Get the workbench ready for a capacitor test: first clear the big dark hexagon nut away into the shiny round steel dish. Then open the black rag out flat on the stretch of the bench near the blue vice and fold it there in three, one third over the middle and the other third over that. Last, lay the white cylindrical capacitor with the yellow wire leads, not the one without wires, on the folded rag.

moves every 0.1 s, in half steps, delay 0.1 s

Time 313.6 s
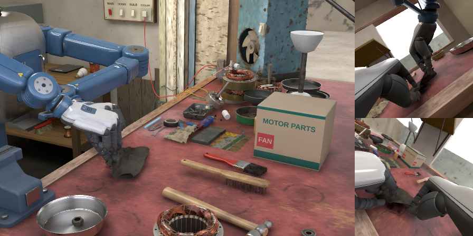C520 R453631527520597510598480499000t521557678i523576679m509564589r486561579l469560572e319523499 L451634550551575459437566542004t522452676i522415678m509439605r486443594l470445585e454595687

L525502508
L516502521
L508502529
L504502530
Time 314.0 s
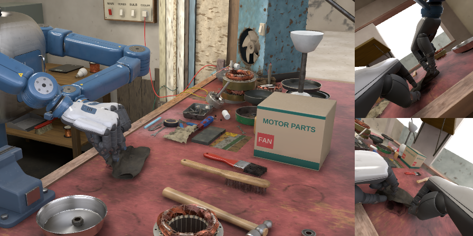C520 R453631527520597510598480499000t521557678i523576679m509564589r486561579l469560572e319523499 L455634553551575458437566542004t522452676i522415678m509439605r486443594l470445585e455595690

L504502522e508492525
Le505490512
hold
hold
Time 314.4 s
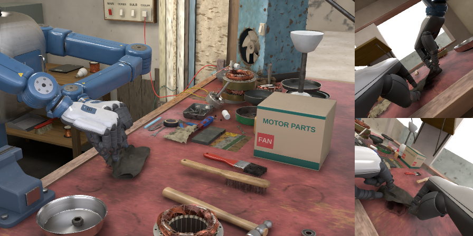C520 R453631527520597510598480499000t521557678i523576679m509564589r486561579l469560572e319523499 L456634557551575458438566542004t522452676i522415678m509439605r486443594l470445585e457594695

L489496491t500504500i500497500
L481494485t500507500i499493500
L476494476498496498500
L480498470496490494500
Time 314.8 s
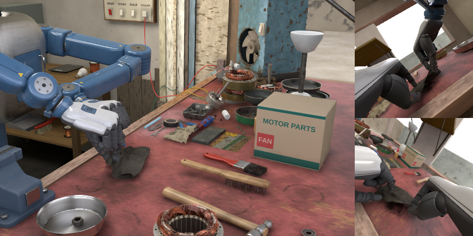C520 R453631527520597510598480499000t521557678i523576679m509564589r486561579l469560572e319523499 L453633555551575458437566541011t522457676i522411678m509438605r486443594l470445585e456594693

L482500467497488492500
L485504465497486490500e476530448
L490504467495486490500e471550454
L498504468495488492500e471560464
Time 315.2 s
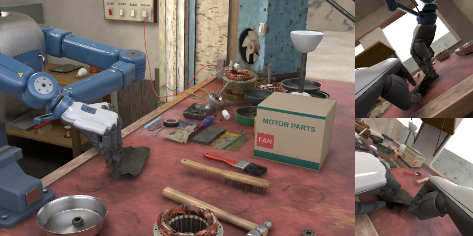C520 R453631527520597510598480499000t521557678i523576679m509564589r486561579l469560572e319523499 L450632549559571461438571534014t522459676i522409678m509438605r486443594l470445585e452598682

L516504475e479558486
L527504484498496498500e488554505
L533504490e493548516
L529502492e497528514
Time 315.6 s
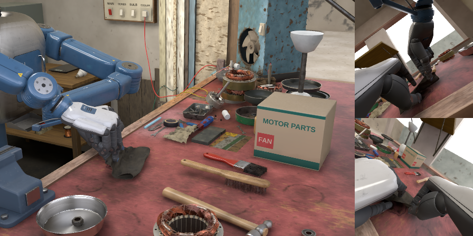C520 R453631527520597510598480499000t521557678i523576679m509564589r486561579l469560572e319523499 L454633545563568463438573530014t522459676i522409678m509438605r486443594l470445585e447610677

R500502498 L518502495e501510512
hold
hold
L500502498
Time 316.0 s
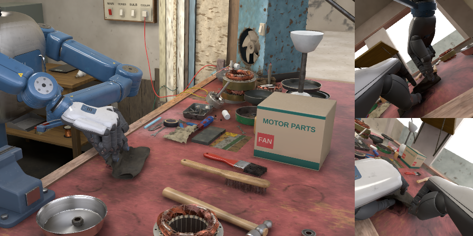C520 R453631527520597510598480499000t521557678i523576679m509564589r486561579l469560572e319523499 L457633544563568463438573529014t522459676i522409678m509438605r486443594l470445585e446614679

hold
hold
L510502501
L520502505
L521502514
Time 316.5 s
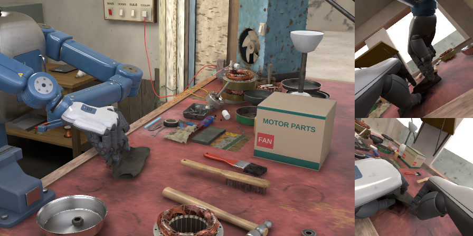C520 R453631527520597510598480499000t521557678i523576679m509564589r486561579l469560572e319523499 L458633544563568463439573529014t522459676i522409678m509438605r486443594l470445585e446614679

L515500519
L508502523
L504502524e512496527
L500502526
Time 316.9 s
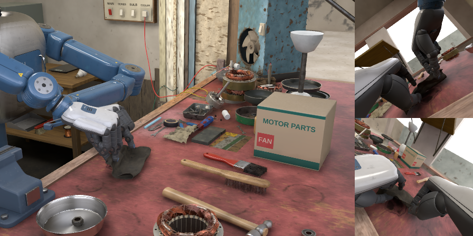C520 R453631527520597510598480499000t521557678i523576679m509564589r486561579l469560572e319523499 L461633549563568462438573529014t522459676i522409678m509438605r486443594l470445585e448614684

L498500526
L494502526502500500500
L494500522
L497502514
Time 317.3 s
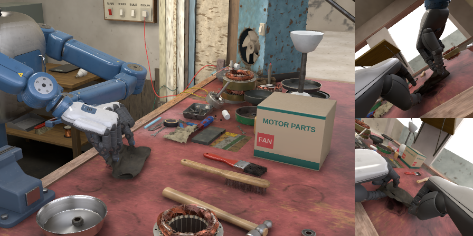C520 R453631527520597510598480499000t521557678i523576679m509564589r486561579l469560572e319523499 L460632555563568463439573530014t522459676i522409678m509438605r486443594l470445585e450614689

hold
hold
hold
hold
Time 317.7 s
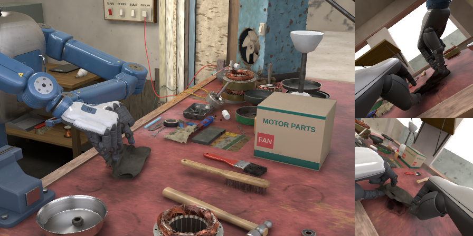C520 R453631527520597510598480499000t521557678i523576679m509564589r486561579l469560572e319523499 L460632556563568463439573530014t522459676i522409678m509438605r486443594l470445585e451615690

hold
Lt500497500i500503500
L498500500t500495500i501506500
L498500502t500495500
L498502502t500496500i501506500
L498502502t499496500i500506500
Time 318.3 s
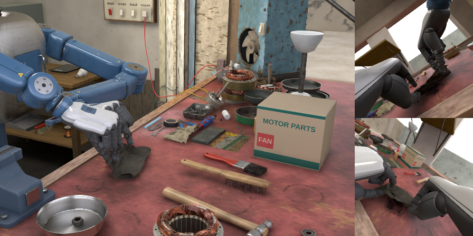C520 R453631527520597510598480499000t521557678i523576679m509564589r486561579l469560572e319523499 L460632557563568463439573530006t522454676i523414678m509439605r486443594l470445585e451614690

Li500506500
L498502500t500496500i501506500
L498502502t500496500i501506500
L498502502t500496500i500506500
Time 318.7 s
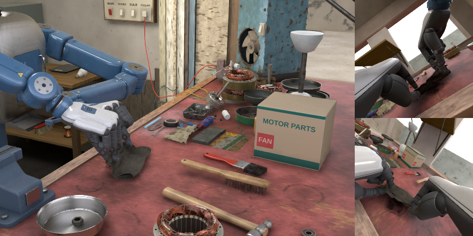C520 R453631527520597510598480499000t521557678i523576679m509564589r486561579l469560572e319523499 L459632557563568463439573530000t521450676i523421679m509439605r486443594l470445585e451615691

L498500502t500496500i500506499
Lt500496500i501507498
Lt500495500
Lt500494500
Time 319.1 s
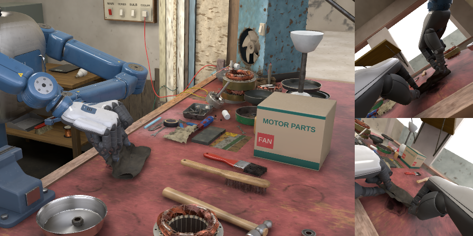C520 R453631527520597510598480499000t521557678i523576679m509564589r486561579l469560572e319523499 L459632558563568463439573530000t521447677i523426678m509439605r486443594l470445585e451615691

Lt501494498
Lt501487496i502513496m500500497r500500497l500499497
Lt502480493i504520493m500501495r500500496l501500496
Lt502478492i504521492r500500496l501499496
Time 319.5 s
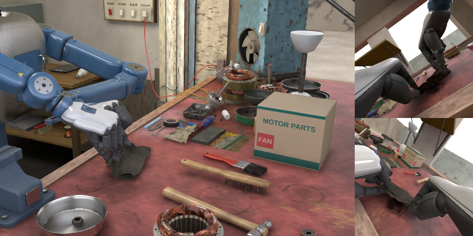C520 R453631527520597510598480499000t521557678i523576679m509564589r486561579l469560572e319523499 L459632558563568463439573530000t521446677i524427678m509439603r486443592l470444583e451615691

Li503521492m500500495r500500496l501499496
Lm500500495r500500496
Lr500499496l500499497
Lt502477492m500500496r500499496l500499497
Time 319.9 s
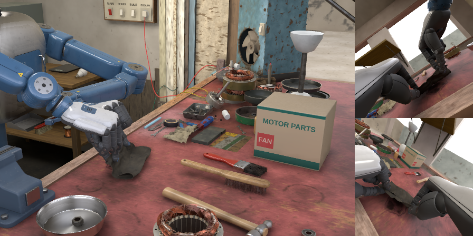C520 R453631527520597510598480499000t521557678i523576679m509564589r486561579l469560572e319523499 L459632558563568463439573530000t521446677i524428678m509439597r486443587l470443578e451615691

R502502494500500502500e504500500 L502500496502500504500m500500496r500499496l500499497e504490504
R507502492502498506500e508506499 L506498496507502513500m500500496r499499496l500499497e506486506
R508500495503494510500e510512495 L508494495511502519500m500499497r499499497l500499497
R510498497503492514500e511530487 L510494495512504523500m500498498r499499497l500499497
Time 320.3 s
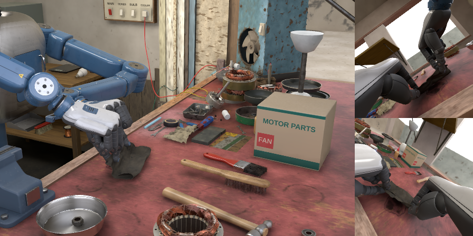C520 R454631527518598511598482500000t521557678i523576679m509564589r486561579l469560572e320523499 L459632558559573465435569532000t521446677i524428678m509439592r486442582l469441574e451613691

R514498497505490516500 L512490495514504527500m500498498r500498498
R515498493505490518500 L514490495518504531500m500498498
R517500491504490520500 L515490493518504533500r500498499e508472499
R517498493504490520500 L517490493518504533500
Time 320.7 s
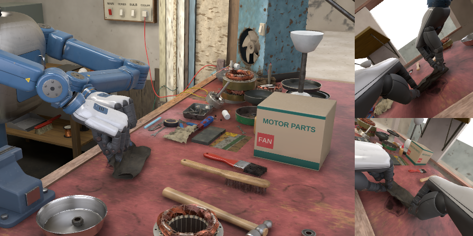C520 R456631526504599514600495506000t521557678i523576679m509564589r486561579l469560572e322532495 L461631557542587472424550541000t521446677i524428678m509436589r486440580l469441572e452610691

R517500493504492520500 L517492493518504533500
R519500493505496518500 L519494493516504533500
R519502493504498520500 L519494493511502535500
R519504493504500520500 L520496496507502537500e500490496
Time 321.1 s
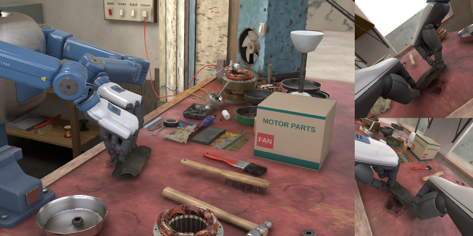C520 R459631526488598517599510511000t521557677i523576679m509564589r486561579l469560572e332534496 L464630557518597482415524547000t521446677i524428678m509436589r486439579l469441572e453605689

R519504491504500522500 L522498496505500537500
R519504491504500522500 L524500496505500535500
R519506493504500522500 L524504496507500537500
R517506493504500520500 L524504496507500537500
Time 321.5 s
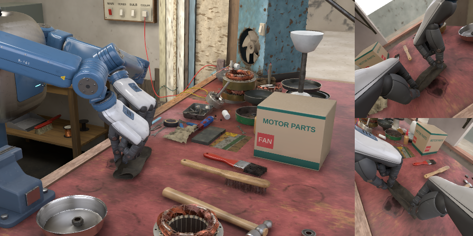C520 R462631524472594521596526512000t521557678i523576679m509564589r486561579l469560572e344533499 L467630556491599487413499548000t521446677i524428678m509436589r486439579l469441572e452604686

R517506493502500520500 L522504496505500535500e499484484
R517508493502500522500 L522506496505498535500e503468488
R516508495502500522500 L522506496507498535500e501460484
R517510493504500522500 L524508496507500535500e500458480
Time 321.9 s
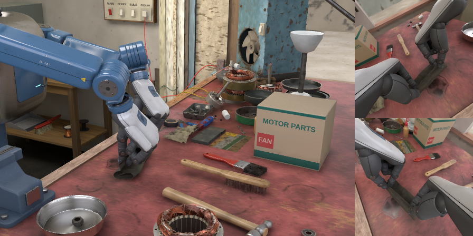C520 R465632524457587523590541513000t521557678i523576679m509564589r486561579l469560572e357535504 L470630556465593492416473547000t521446677i524428678m509436589r486439579l469441572e452600682

R515510493504500520500 L524512496507500535500e496460476
R513510493502500520500 L522512496506498533500e494464473
R512508495503500518500 L520510498506498531500e490464469
R506506496501500512500e537520515 L514508499504500520500e492476475
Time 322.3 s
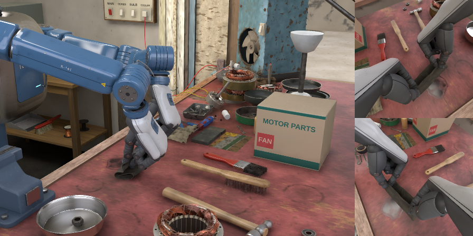C520 R468634523445579526583553514000t521557678i523576679m509564589r486561579l469560572e370538510 L474632555442581496427450546000t521446677i524428678m509436589r486439579l469441572e450592675

L508502499501500508500
R496500498
R496500498500500500500
hold
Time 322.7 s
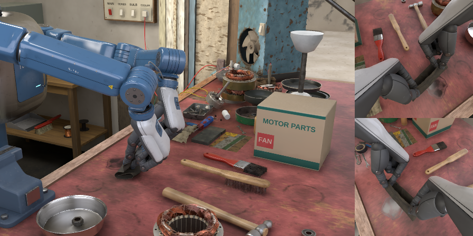C520 R468634523442577526581556514000t521557678i523576679m509564589r486561579l469560572e374541511 L475632555436577497431444545000t521446677i524428678m509436589r486439579l469441572e448589671

hold
R498500498
hold
R498500498500500496500t502519493i503482493m500500502r500500502l501499501 L498500500500500496500t502481494i503516494m500501502r500500502l501501502
R500500498499500492500t501506497i501494497m500500503r500498506l502497504 L500498500499500492500t501493497i501503498m500501508r500502506l501501504e511492519
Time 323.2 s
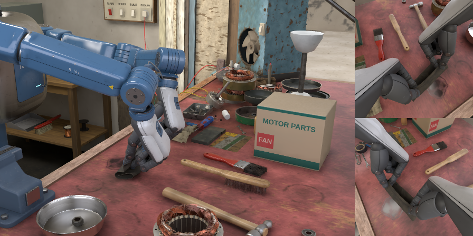C520 R468634523442577526581557514000t521557678i523576679m509564589r486561579l469560572e375541511 L475632555436577497430444545000t521446677i524428678m509436589r486439579l469441572e449589672

R502498498497500488500t500494499i499506499m500496511r500497512l502496508 L502496498499500488500t500503499i498488501m500502515r500503512l500501507e512482525
R502496498497500486500t500491499i499508499m500499508r500498507l501498507 L504496498497500486500t500505499i498487500r500502507l501502507
R502498496497500486500t500490500i499509500m500500506l500499504 L504496498497500486500t500505500i498486499m500500508l500501504e512484527
R502498498499500486500t500495500i499505500m500500503r500500503l500499502 L504496498497500488500i499494499r500500503l500501502e512476521
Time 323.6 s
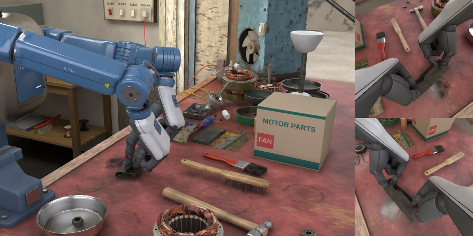C520 R470634523447581525585551514000t521553676i523580678m509561598r486558589l470556580e371540510 L477632555442582496426450546000t521448676i523421679m509438603r486442589l469442579e450586675

R499500492497500482500m499500503l500500503 L504496502497500482500t500501500i500499500l500500502e516470533
R495502484496500474500m499500503l500500503 L505500510496498474500l500500502
R492496479495500465500t500501500m500500503r500500502 L505496514492498467500r500501502l501500502
R492496477493500463500m500500503l500500502 L507494519493500463500
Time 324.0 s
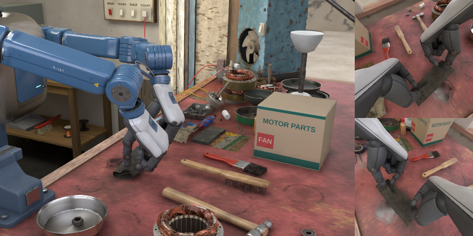C520 R471635521459588523591539513004t521548676i522584678m509562602r486558592l470556583e363539505 L479632556454589494420462547003t521451676i522415678m509438605r486442592l469443582e453581681

R494498473493502463500 L508496521493500463500l501501501
R498498470495502465500 L512496521493500465500l500501501e518480554
R498492468497500466500m500500501e463502479 L514494525494500467500l500501501e514478551
R496486468496500468500e436518473 L512484527494500469500e512478549
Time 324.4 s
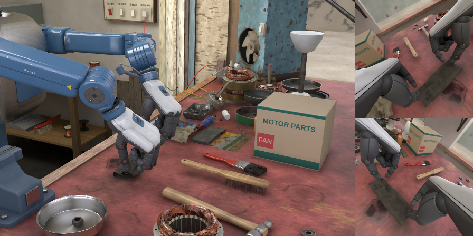C520 R471634515483597518598516511003t521549676i522585678m509562605r486558593l469555585e348540498 L482632560479597489413487548003t521451676i523415678m509438605r486443593l470444584e457578693

R488474469496500474500 L506474531496500478500e510480547
R478458470497500482500 L498456532497500486500
R476448478499500490500 L494450530499500492500
R477456482498500494500 L494456528500500494500
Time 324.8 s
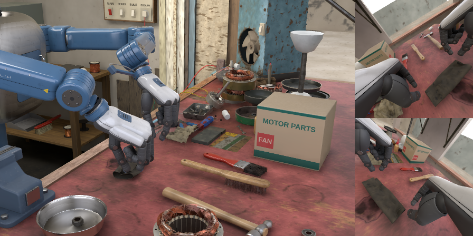C520 R471629509501599515599497512003t521549676i522585678m509562606r486558593l469555585e334543493 L485626566497599485412504548003t521451676i523415678m509438605r486443593l469445584e459573702

R487474487500500496500 L495474516
R494490494 L498490506
hold
L500502498
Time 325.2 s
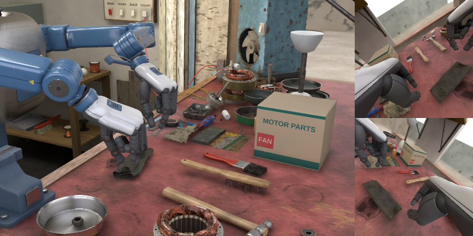C520 R468622507505599515599493511003t521549676i522585678m509562606r486558593l469555585e328543492 L484620570500599485412507548003t521451676i523415678m509438605r486443593l469445584e460570706

hold
R495506510 L491504487500502500500
R492510525502502500500 L480508472498504502500
R487516545506504500500 L467514455496506502500e496510474
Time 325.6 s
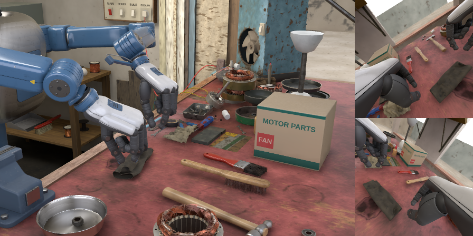C520 R468622508504599515599494511003t521549676i522585678m509562606r486558593l469555585e328543492 L484620570499599485413507548003t521451676i523415678m509438605r486443593l469445584e460571706

R484518557508504499500 L460518445494508504500e494510467
R483524565508504501500 L453520438492508503500
R483524567508504501500 L453520438492508503500
R488524555508504501500 L460524447494506504500
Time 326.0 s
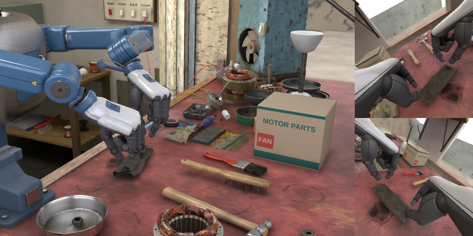C520 R465626519505598519599494508003t521549676i522585678m509562606r486558593l469555585e327541492 L476623559496598482415506553003t521451676i523415678m509438605r486443593l469445584e459573698

R491526535 L471526458494504502500
R497528516 L482528473
R500530506502500500500 L493530487498502500500
R502530498 L500530494
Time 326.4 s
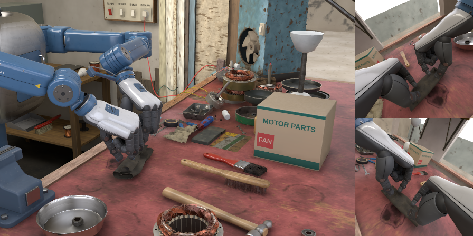C520 R463631528505597522600494506003t521549676i522585678m509562606r486558593l469555585e328539493 L469628550494597478417507555003t521451676i523415678m509438605r486443593l469445584e457578692

R506526496 L504528496e502510506
R508516495 L508520495
R513506493 L514508495t500501500i499499500
R515500493 L517502493t500496499i500504499m500500499r500499499
